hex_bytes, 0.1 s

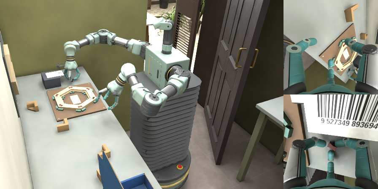R -468 1002 1680, 0 98 -21, -2 21 98, 27, tips 0 -22 132, 18 10 133, -19 11 132. L -178 893 1270, -58 81 -12, -71 -57 -42, 83, tips 0 49 146, 43 -25 146, -43 -25 147. Base. Camera 1013, 3 55 84, 100 -5 0

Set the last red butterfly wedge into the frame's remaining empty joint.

80380180B800800800DCC8008198017ED7FB80180D7F98008008008008008008006BA800800800800800800800800800800800800
